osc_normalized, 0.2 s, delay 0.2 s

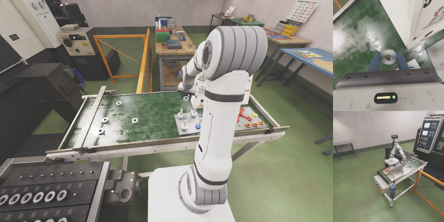R 571 -53 75, 14 -8 -99, -46 -89 1, 40. Base. Head -6 48. Camera 2 142 597, 66 -7 -74, -10 -100 0

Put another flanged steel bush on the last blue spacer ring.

[-0.172, -0.035, 0.152, -0.001, 0.001, 0.154, 0.45, 0.000, 0.000, 0.000, 0.000, 0.000]
